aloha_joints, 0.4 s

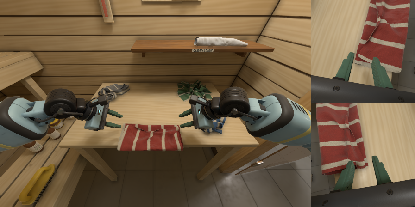R joints 97 51 -66 119 -103 64 -31, 509 -121 896, 30 54 -79, 94 -1 35, 37. L joints 95 58 -65 119 -97 61 -39, 508 166 895, 30 -55 -78, -94 -1 -35, 37. Torso joints 356. Base. Head 0 42. Camera 215 0 1264, 74 0 -67, 0 -100 0
[1.661, 1.013, -1.127, 2.085, -1.700, 1.064, -0.673, 0.34, 1.687, 0.884, -1.150, 2.081, -1.798, 1.115, -0.537, 0.33, 0.356, 0.000, 0.000, 0.000, -0.002, 0.732]

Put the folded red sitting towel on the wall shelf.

[1.541, 1.105, -1.130, 2.272, -2.069, 0.873, -0.574, 0.39, 1.583, 0.961, -1.169, 2.270, -2.190, 0.974, -0.437, 0.39, 0.356, 0.000, 0.000, 0.000, -0.004, 0.732]
